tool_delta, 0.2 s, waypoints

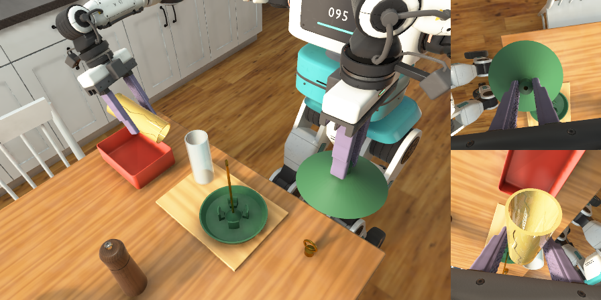R -256 504 629, 34 92 -20, 48 1 88, 58. L 158 409 361, 0 100 0, -68 0 -73, 24. Base. Camera 1450, -7 70 71, 100 9 0

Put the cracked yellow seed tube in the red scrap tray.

R532503513506487513490 L500500499500500500478 B500500500
